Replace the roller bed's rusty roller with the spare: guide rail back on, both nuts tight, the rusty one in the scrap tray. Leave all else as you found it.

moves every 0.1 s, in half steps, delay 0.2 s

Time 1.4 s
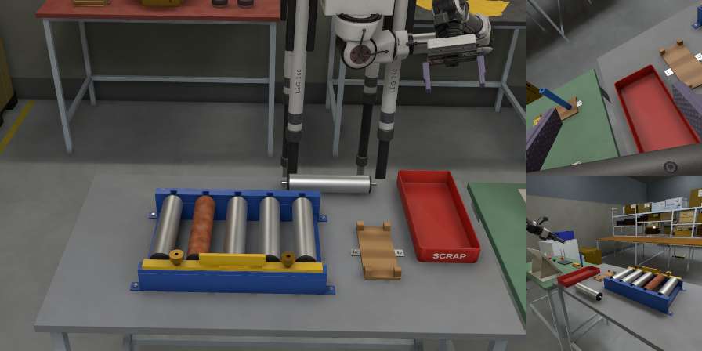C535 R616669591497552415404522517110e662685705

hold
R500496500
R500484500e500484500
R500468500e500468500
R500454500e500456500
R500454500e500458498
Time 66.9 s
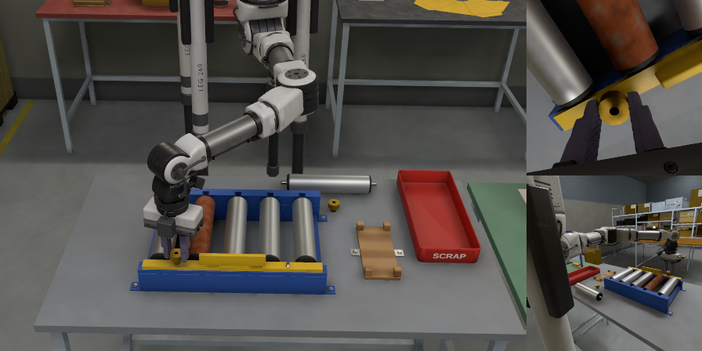C535 R459728506500600500597500475027e522663571

R500500500500384500500
R500500500500384500500
R500500500500384500500
R500500500500384500500
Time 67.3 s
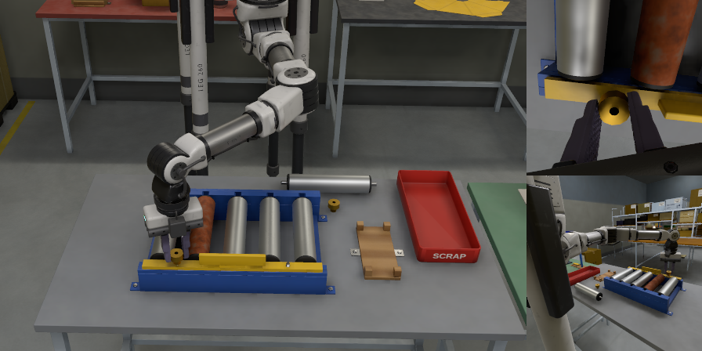C535 R459728506500600500585500552027e521662571

R500500500500384500500
R500500500500384500500e500504500
R500500500500384502500
R500500500500384502500
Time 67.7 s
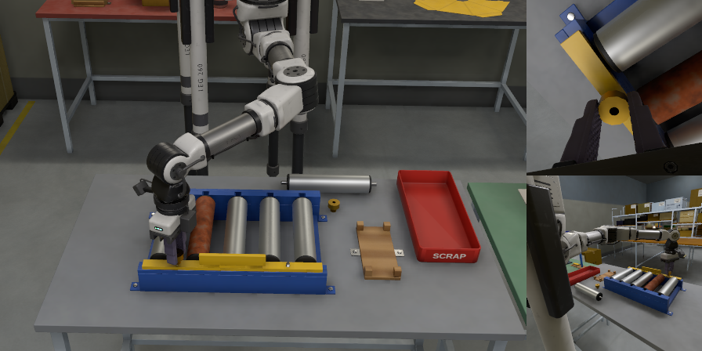C535 R459728506500600500528500596027e521661571

R500500500500384500500
R498500500500384502500
R498500500500384502500
R500500500500384502500
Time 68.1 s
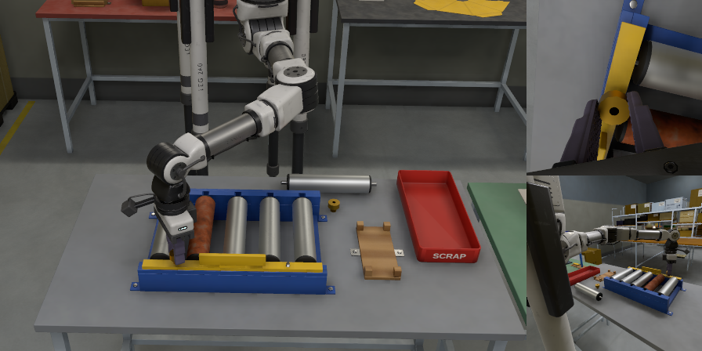C535 R459728506500600500438500578027e521661571

R500500500500384502500
R500500500500384502500
R500500500500384502500
R500500500500384502500
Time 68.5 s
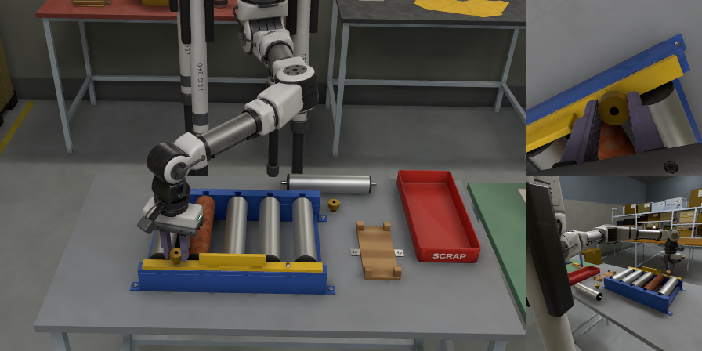C535 R459728506500600500401500516027e521661571

R500500500500384502500
R500500500500384500500
R500500500500384500500
R500500500500384500500
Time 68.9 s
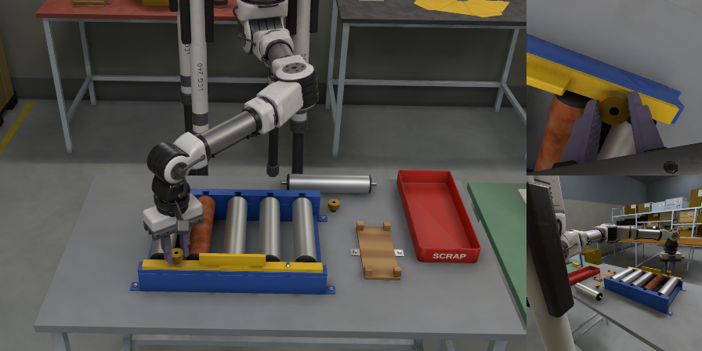C535 R459728506500600500423500436027e521659571

R500500500500384500500
R500500500498386500500
R500500500500392500512
R500500500500430500500
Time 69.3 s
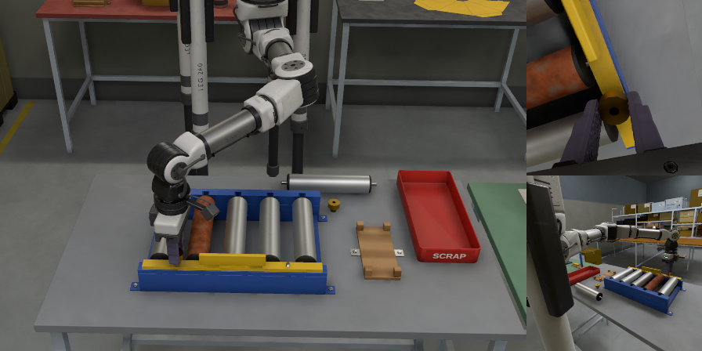C535 R459728506500600500496500400027e521658571

hold
hold
hold
hold
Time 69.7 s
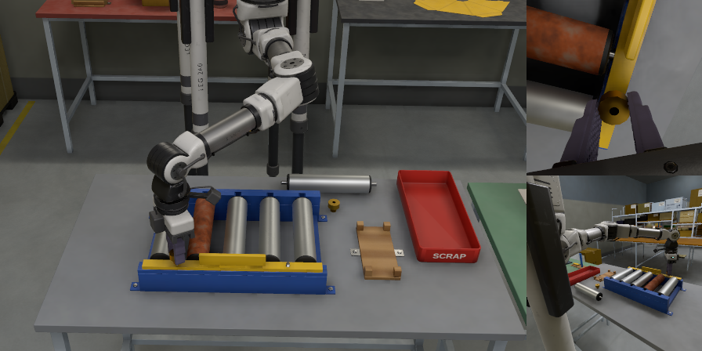C535 R459728506500600500546500411027e520657571

hold
hold
R500500500498548500500
R500498500498596500500
R500500500500618500500
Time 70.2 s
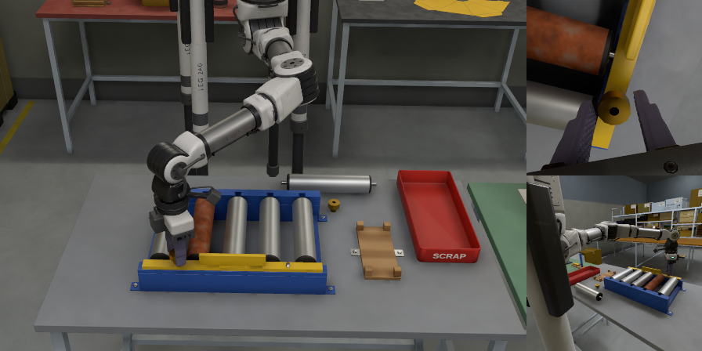C535 R459728506500600500543500410039e520657571

R500500500500618500500
R500500500500620500500
R500498500500620500500
R500500500500620500500
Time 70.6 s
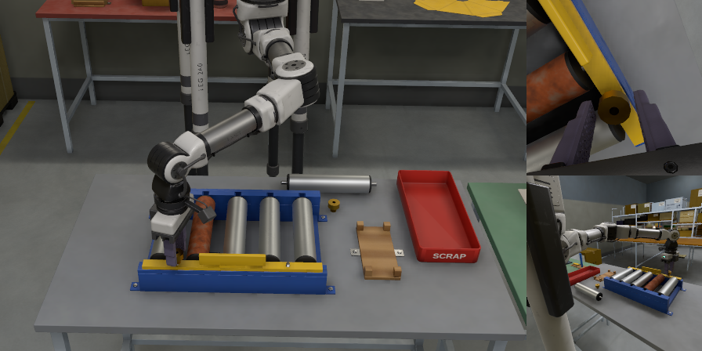C535 R459728506500600500451500413039e521658571

R500500500500618500500
R500500500500618500500
R500500500500620500500
R500500500500620500500
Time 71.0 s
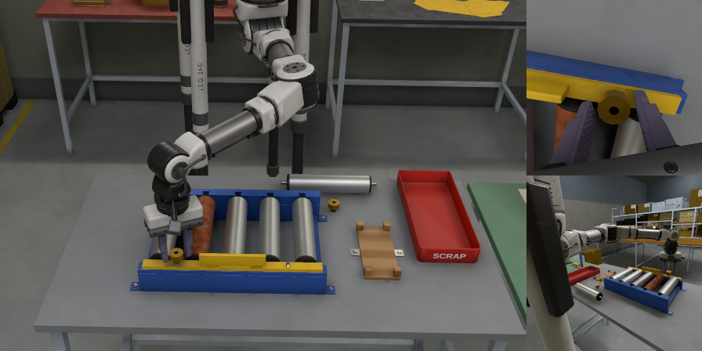C535 R459727506499600500404500470039e521659571

R500500500500620500500
R500500500498620500500
R500500500498620500500
R502500500500618500500
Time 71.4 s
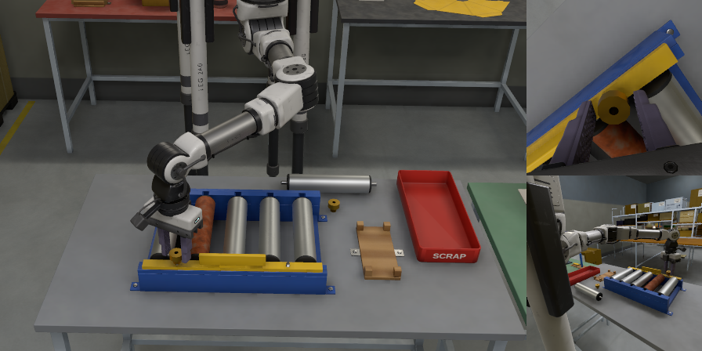C535 R459727506500600501416499555039e521660571

R500500500500618500500
R500500500500620500500
R500500500500612500461
R500500500500572498500
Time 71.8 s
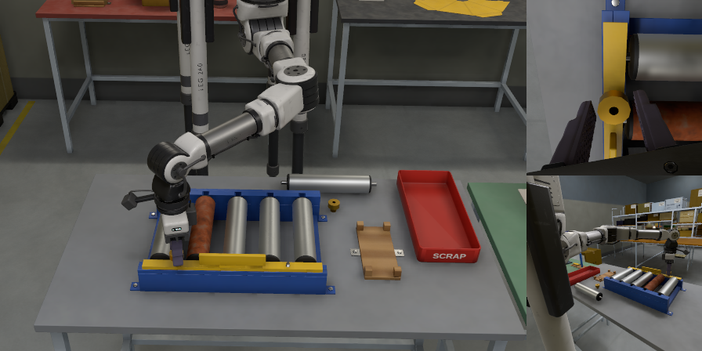C535 R459727506500600500488500599039e521661571

hold
R500500500500504500500
hold
hold
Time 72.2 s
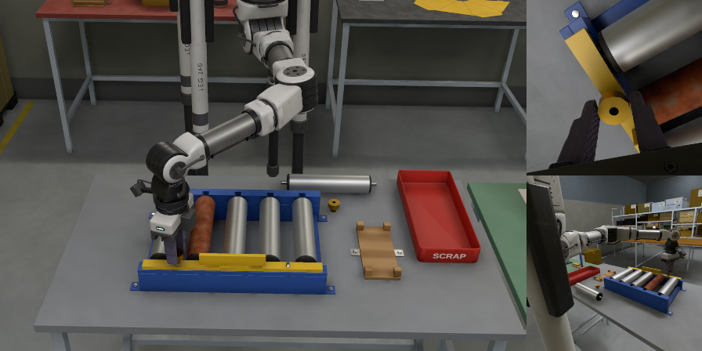C535 R459727506501600500530500595028e521661571

R500500500500492500500
R500500500500452500500
R500500500500406500500
R500500500500384502500e504502501
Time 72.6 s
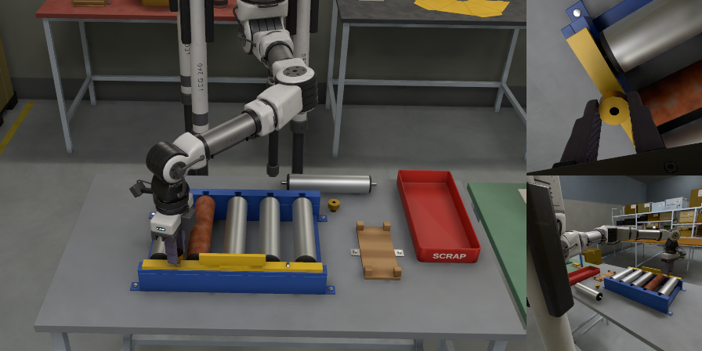C535 R459727506501600500525499597027e521661571

R500500500500382502500
R500500500500380500500
R500500500500380500500
R500500500500380500500
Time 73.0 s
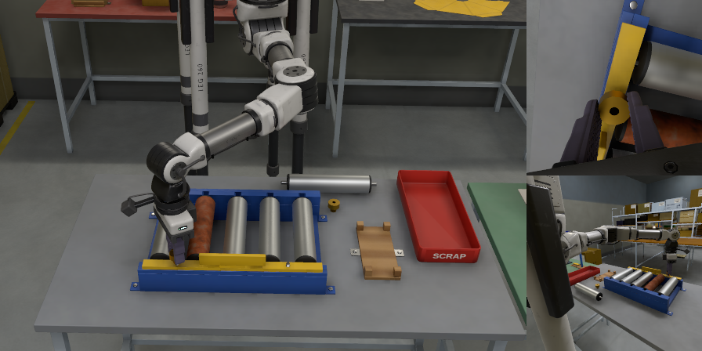C535 R459727506500600501445500584027e521661571

R500500500500380500500
R500500500500380500500
R500500500500380500500
R500498500500380500500
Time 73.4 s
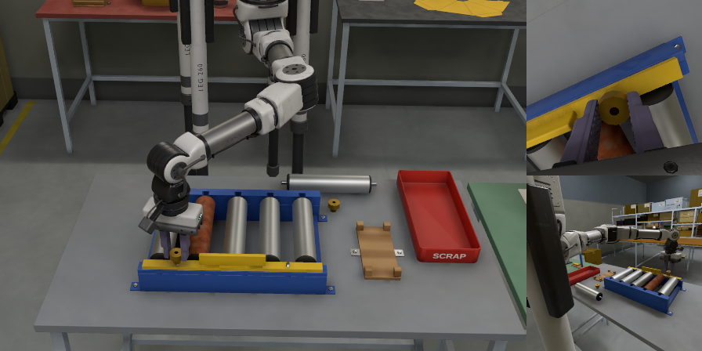C535 R459727506500600501401500512027e521660571

R500498500500380500500e502502500
R500496500500380500500
R500496500500380500500
R500494500498380500500
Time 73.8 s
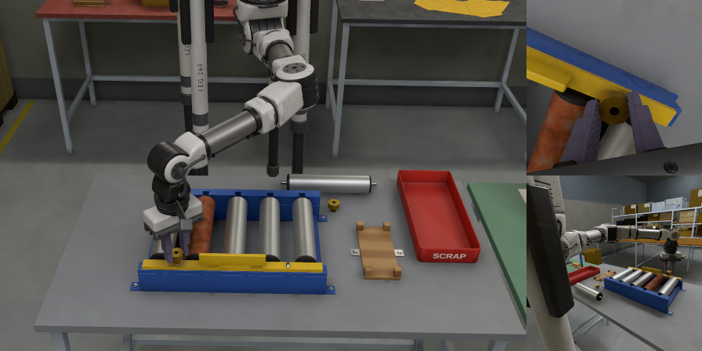C535 R459727506500600500427500431027e521660571

R500494500498380500500
R500496500500382500500
R500498500502390500500
R500500500500428500500
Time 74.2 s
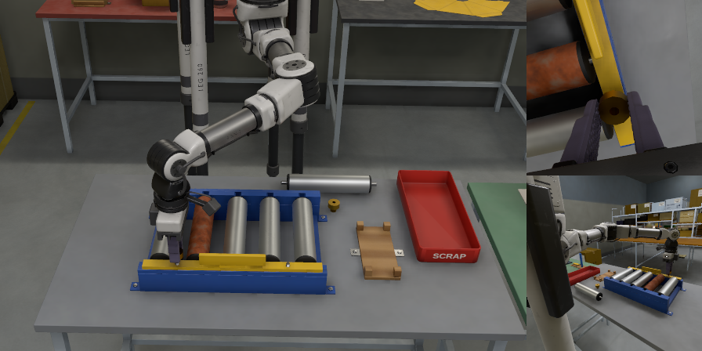C535 R459726506500600499506499400027e521658571

R500500502500472500500
hold
R500498500
hold
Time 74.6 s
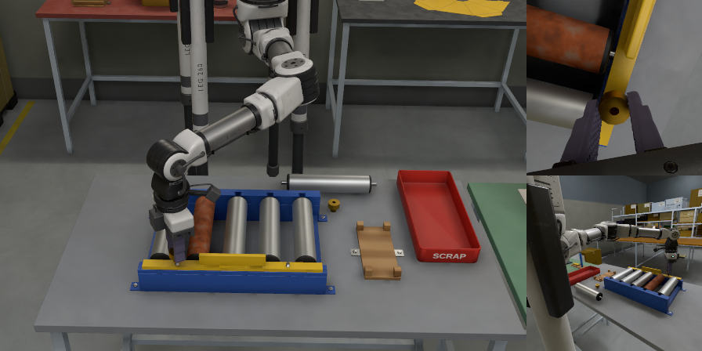C535 R459726506500600500547500412027e521657571

hold
R500492500
R500484500
R495474505500504500500
R488468510500512500500
R471474523500528500500
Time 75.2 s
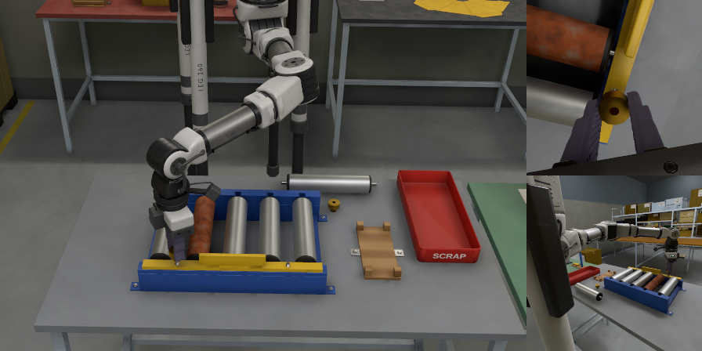C535 R459725506500600500547500412027e521656571

R455484537500544500500
R436494551500562500500
R424498562500574500500
R417500568502580500500
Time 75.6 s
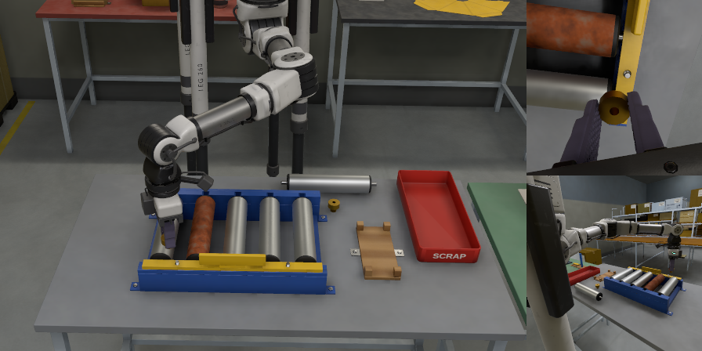C535 R453720511500600500529500404027e520653571

R419500567502582500500
R426508562500582500500
R436520553500582500500
R453538538500582500500
